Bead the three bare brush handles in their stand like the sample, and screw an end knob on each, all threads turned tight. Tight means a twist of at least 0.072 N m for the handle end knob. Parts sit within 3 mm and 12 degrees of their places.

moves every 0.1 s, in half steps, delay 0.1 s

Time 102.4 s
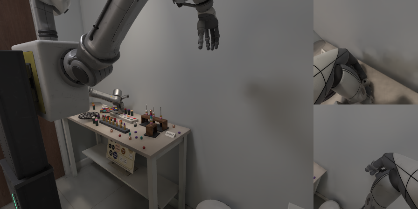C515 R553487440500600500563500578103t509490633i525612635m507613635r489613631e502447338 L416621630516598506536500407007t517466621i518432622m507453577r489456568e347544554

Lt500497500i500502500m500500497r500500497
L499498498t500498500i500502500m500500497r500500497
Lt500498500m500500497r500499497
L499498498t500498500i500503500m500500497
Lt500499500i500501500m500499498r500499498
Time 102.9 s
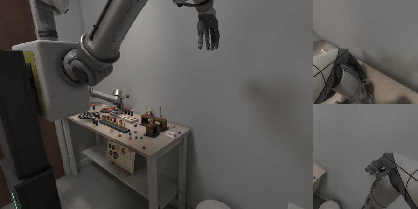C515 R553487440500600500563500578103t509490633i525612635m507613635r489613631e503447338 L416621630516598506536500407005t517464621i519434622m507453573r489456564e347544553

Lm500499500r500499500
Li500501500r500500501
Lm500500502r500500502
hold
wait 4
L499484498
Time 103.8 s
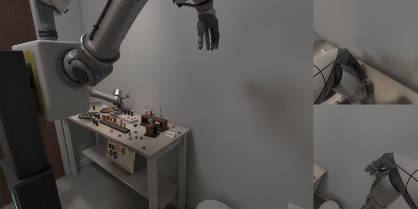C515 R553487440500600500563500578103t509490633i525612635m507613635r489613631e502447338 L416621630516598506536500407005t517464621i518434623m507452573r489455565e347544554

L499466498500502500500
L500440497500508500500
L504422492500514500500e472454516
L514406482500518500500e471444517
L523398470500520500500e475446517
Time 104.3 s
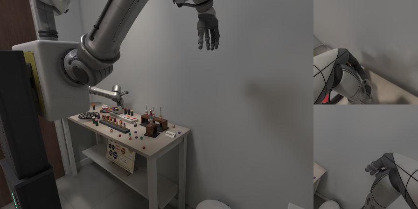C515 R553487440500600500563500578103t509490633i525612635m507613635r489613631e502447338 L417610629517598506531500405005t517464621i518434623m507452573r489455565e342538556

L534400456500522500500t500498500i501503499e483454513
L544410446497522500500e491458512
L554422436497522500500t500497500m500500499r500500499e503466510
L559432429498522501500t500496499i500504499m500500498r500500498e512474509
L565442423500524500500t500496499e522482509
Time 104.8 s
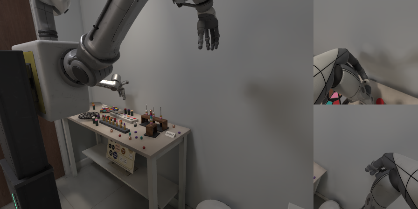C515 R553487440500600500563500578103t509490633i525612635m507613635r489613631e503447338 L427586617518598502513500401005t517464622i519434623m507452573r489455565e337526559

L568450421499524498500t500496499m500500498r500499498e529486508
L568460418497522500500e538494506
L570466417498522501500t500496499i501504498e545496506
L571474415500522500500i501504499e549500505
L570478414500522500500t500497499i501503499r500501501e552504503
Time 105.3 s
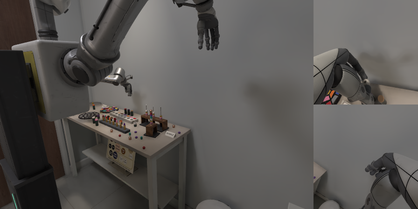C515 R553487440500600500563500578103t509490633i525612635m507613635r489613631e503447338 L445574596517598499492500400004t517463622i519435623m507452570r489454562e345523561

L570482414499522498500i500502499m500500502r500501502e556508500
L570486414499522498500e560506499
L572490413499522498500t500498500i500503499m500500502r500500502e568508496
L573494414498522501500e568510493
L573496414500522500500e571508491
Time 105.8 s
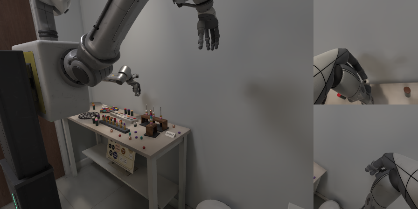C515 R553487440500600500563500578103t509490633i525612635m507613635r489613631e502447338 L464570573517598495472500404004t517464622i518434623m507453572r489455564e359524561

L570500414500522500500
L568500415499522498500
L568504415499522498500
L570508414499522498500e573510477
L570510414500520500500e578506473
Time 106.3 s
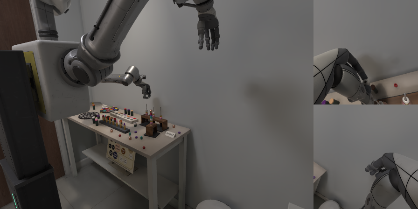C515 R553487440500600500563500578103t509490633i525612635m507613635r489613631e502447338 L484570550515599492453500412004t517464623i518435623m507453572r489455565e378527557

L570514417500514500500e580510467
L568518418499510498500e578516461
L557520429e565520460
L542522446e552518466
L520514470t500496499m500500501
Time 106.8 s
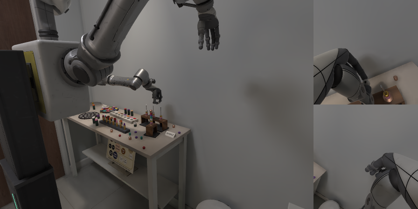C515 R554487440500600500563500578103t509490633i525612635m507613635r489613631e502447338 L503575529514599490443499418004t517464623i518435623m507453572r489455565e398530548

hold
L497498500
hold
L497500500
L496506501
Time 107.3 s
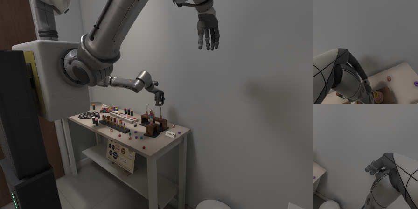C515 R553487440500600500563500578103t509490633i525612635m507613635r489613631e502447338 L506577525514598490443499418004t517463622i518435623m507453573r489455565e402531546

L495512504
L495518504
L497524502
L497542500
L497556500
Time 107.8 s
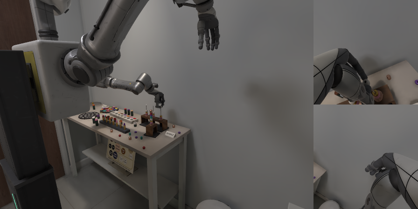C515 R553487440500600500563500578103t509490633i525612635m507613635r489613631e502447338 L506581526514598490443499418004t517463622i518435623m507453573r489455565e401534545

L497560500e497530487
L497552500t500498499e499524488
L497530500t500499500i500501500e501514492
Lt500501500i500499500
hold
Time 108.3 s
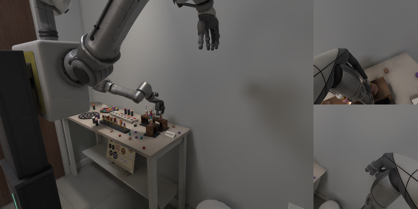C515 R553487440500600500563500578103t509490633i525612635m507613635r489613631e502447338 L506595526514598489443499418004t517464622i518435624m507453573r489455565e400541542

Lt500501500i500499500
Lt500501500i500499500
Lt500503500i500497500
Lt499507500i499493500m500500502r500501502
Li499494500m500500504r500501504
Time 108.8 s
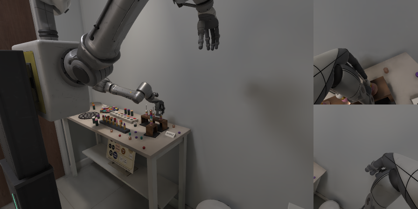C515 R553487440500600500563500578103t509490633i525612635m507613635r489613631e502447338 L506595526514598490443499418007t517466623i518432624m507453573r489455565e400541542

Lm500500505r500501505
Lm500500504r500501504
hold
L496496501m499500502
Lr500500501
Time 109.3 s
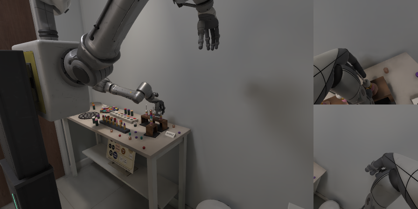C515 R553487440500600500563500578103t509490633i525612635m507613635r489613631e502447338 L506595526514598490443500418016t516472623i517426624m507453579r489457571e400541542

hold
hold
L496466498t501496500i501504500
L496432498t500497499i500502499
L489412496500504500500t501494498i501505498m500500497r500500497e501454522
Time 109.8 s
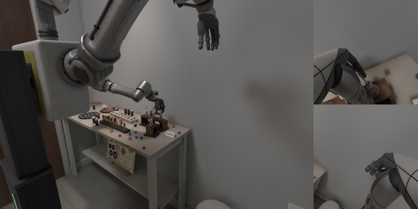C515 R553487440500600500563500578103t509490633i525612635m507613635r489613631e502447338 L505590526514598490443500418014t516470623i518428624m506453580r489457571e400540543

L476414491500512500500t500498500i500502500m501500500r499500500e489452528
L447454483500524500500t500498500i500502500r499500500e455476534
L422498474500534500500t500501501i500499501m500500502r500500502e431500532
L411528470500538500500i500500501e419512529
L413536468500538500500e418514525
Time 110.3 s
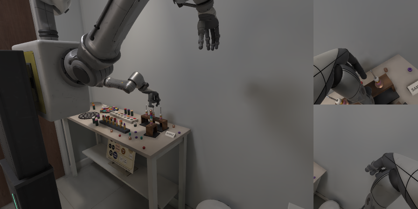C515 R553487440500600500563500578103t509490633i525612635m507613635r489613631e502447338 L493579521513598488429501430010t517467622i518430623m507453580r489457571e391532551

L416542469498540501500e422514519
L419546469498540501500e419514516
L419552469498540501500e421512512
L421554469498540501500e426510509
L423556471498540501500e429508506
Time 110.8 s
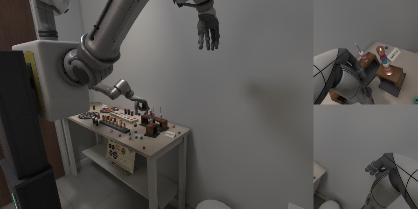C515 R553487440500600500563500578103t509490633i525612635m507613635r489613631e503447338 L472591513507599485409501460010t517468622i518430624m507453580r489457572e370536556

L425560471497538500500e434508503
L429566473497538500500
L437568477500536500500
L452568484500524500500
L469564489498510501500
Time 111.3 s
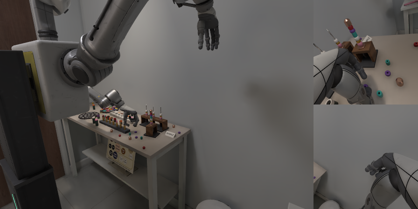C515 R553487440500600500563500578103t509490633i525612635m507613635r489613631e503447338 L454607506502599483400501492010t517468622i518430624m507453580r489457572e353539556

L484540492
L493514498
hold
hold
L500510497
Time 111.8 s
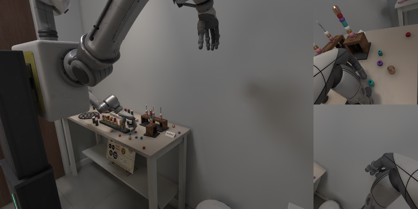C515 R553487440500600500563500578103t509490633i525612635m507613635r489613631e503447339 L451615505501598482400500494010t517468622i518430624m507453580r489457572e350544554

L504522492
L506528491
L504526492
L501516494
hold
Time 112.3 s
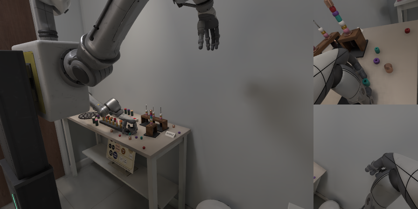C515 R553487440500600500563500578103t509490633i525612635m507613635r489613631e503447339 L453620504501598482400500494010t517468622i518431623m507453580r489457572e351548551

Lt500498500i500501500
Lt501495500i500504500
hold
Lt501496500i500504500
Lt500496501i500504501
Lt500496501
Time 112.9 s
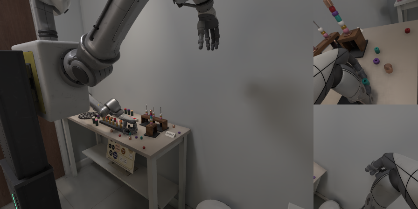C515 R553487440500600500563500578103t509490633i525612635m507613635r489613631e503447339 L453620503501598482400500494004t517464622i518434623m507453580r489457572e351549551

Lt500499500i500501500r500500499
Lt500497498i501503498m500500497r500500497
Lt500497498i501504498
L496500501t500495499i500505499m500500496r500500497
Lt500495499m500500497r500500497
